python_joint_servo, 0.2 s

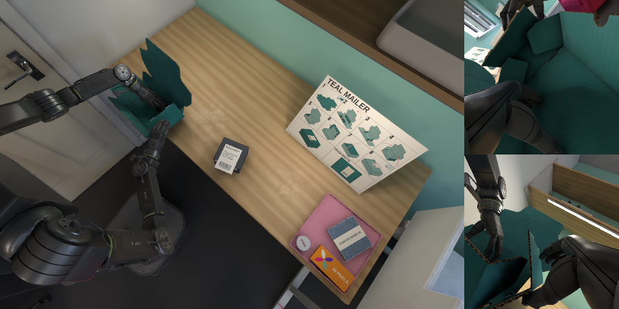R joints 6 21 -55 94 -86 -38 106, 480 -8 879, 77 23 -60, 58 15 80, 58, tips 12 6 106, 17 76 106, 3 78 105, -11 78 102, -23 79 90. L joints 44 17 -37 41 79 -70 -98, 572 144 811, 11 -6 -99, 5 100 -5, 81, tips 12 12 101, 17 -86 105, 3 -85 105, -11 -86 102, -24 -85 88. Torso joints 813. Base. Camera 273 -484 1736, 29 18 -94, 53 -85 1
right.servo_j([0.099, 0.359, -0.958, 1.643, -1.501, -0.668, 1.857])
right.gripper.move(0.058)
right.move_thumb(0.012, 0.006, 0.106)
right.move_index(0.017, 0.076, 0.106)
right.move_middle(0.003, 0.078, 0.105)
right.move_ring(-0.011, 0.078, 0.102)
right.move_little(-0.023, 0.079, 0.090)
left.servo_j([0.767, 0.289, -0.649, 0.716, 1.377, -1.220, -1.712])
left.gripper.move(0.081)
left.move_thumb(0.012, 0.012, 0.101)
left.move_index(0.017, -0.086, 0.105)
left.move_middle(0.003, -0.085, 0.105)
left.move_ring(-0.011, -0.086, 0.102)
left.move_little(-0.024, -0.085, 0.088)
torso.move(0.813)
base.move(0.000, 0.000, 0.000)

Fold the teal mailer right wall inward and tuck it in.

right.servo_j([0.164, 0.361, -0.967, 1.647, -1.336, -0.545, 1.601])
right.gripper.move(0.017)
right.move_thumb(0.014, 0.037, 0.100)
right.move_index(0.017, 0.061, 0.106)
right.move_middle(0.003, 0.068, 0.104)
right.move_ring(-0.011, 0.074, 0.102)
right.move_little(-0.023, 0.076, 0.091)
left.servo_j([0.776, 0.276, -0.656, 0.674, 1.368, -1.213, -1.729])
left.gripper.move(0.070)
left.move_thumb(0.012, 0.010, 0.101)
left.move_index(0.017, -0.085, 0.106)
left.move_middle(0.004, -0.078, 0.106)
left.move_little(-0.024, -0.085, 0.087)
